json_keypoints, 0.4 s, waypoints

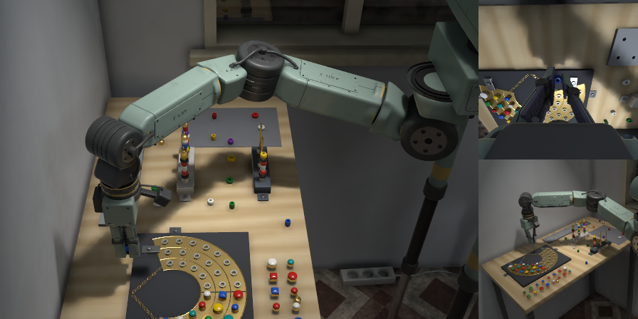R 817 192 871, 1 0 -100, -2 -100 0, 12. Camera 651 953 1731, -4 -76 -65, -100 3 2
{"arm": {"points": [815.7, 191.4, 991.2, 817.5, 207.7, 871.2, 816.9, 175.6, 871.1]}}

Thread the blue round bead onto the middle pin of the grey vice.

{"arm": {"points": [743.3, 118.5, 1026.1, 742.9, 128.9, 906.1, 742.7, 108.9, 906.1]}}
